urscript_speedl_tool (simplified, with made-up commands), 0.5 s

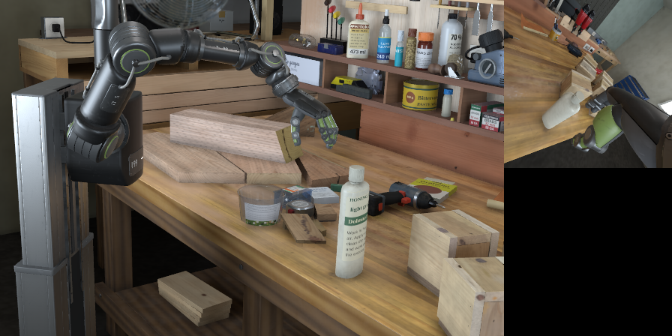R 155 403 1589, 3 100 -3, 98 -4 -22, 58, tips 16 12 113, 25 86 113, 7 88 114, -11 88 111, -28 85 96. Camera 731, 1 29 96, 100 -3 0

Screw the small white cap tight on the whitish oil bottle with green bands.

halt
